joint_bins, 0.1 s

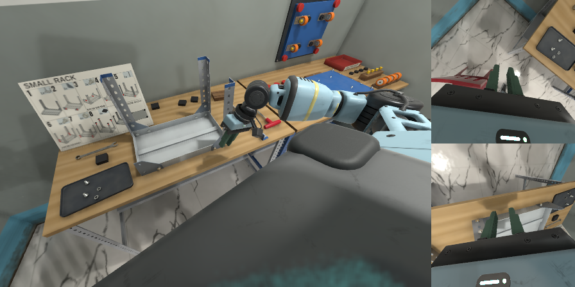R joints 67 72 -57 116 90 -68 36, 426 -302 132, 14 40 -91, -5 92 39, 26. L joints 109 86 -85 127 78 -84 -124, 409 419 241, 33 8 -94, 25 -97 0, 18. Torso joints 478. Base. Head -35 49. Camera 127 -45 576, 54 -38 -75, -58 -82 0

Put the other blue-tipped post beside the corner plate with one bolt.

126 135 129 124 130 124 119 59 128 128 128 128 128 128 128 41 128 128 128 128 128 128
